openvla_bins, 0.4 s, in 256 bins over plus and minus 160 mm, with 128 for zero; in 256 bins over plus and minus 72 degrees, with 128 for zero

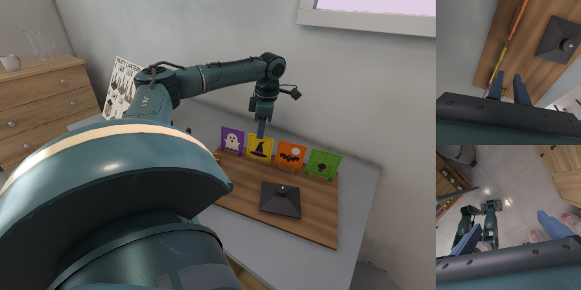R 372 328 -125, 0 80 60, 44 54 -71, 110. L 137 -40 686, -1 80 60, -21 58 -78, 20. Base. Head 64 37. Camera 1330, 0 -80 -60

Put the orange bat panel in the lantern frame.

128 128 128 128 128 128 255 193 138 121 128 141 139 47 128 128 128 128 128
